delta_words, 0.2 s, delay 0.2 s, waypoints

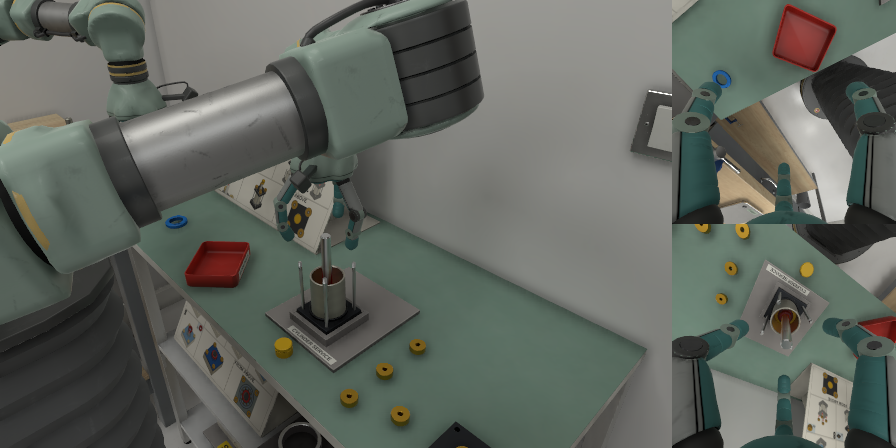R -24 375 637, 0 100 0, -67 0 74, 94, tips 0 -53 147, 49 28 147, -48 28 147. L -343 343 820, 0 100 0, 70 0 -71, 142, tips 0 82 147, 71 -41 147, -71 -41 147. Base. Camera 566, -1 50 86, 100 3 0

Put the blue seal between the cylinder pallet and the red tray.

R down 33 tipaway 0 close 19t500507500i490494500m510494500 L right 1 tipaway 0 B500501500
